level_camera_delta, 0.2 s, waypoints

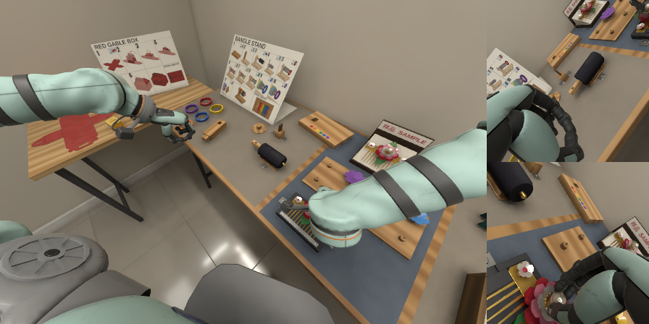R 178 454 183, 0 100 0, 55 0 84, 13, tips 13 26 104, 20 51 106, 6 52 106. L -189 322 338, 0 100 0, -86 0 -51, 0, tips 15 -33 90, 17 -42 91, 6 -37 57. Base. Camera 1314, -5 79 62, 100 6 0

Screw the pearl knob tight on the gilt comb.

R500500500500511500499t499499500i500496500m500500500 L500500500500500500500t501498499i500502498m500500499 B500500501
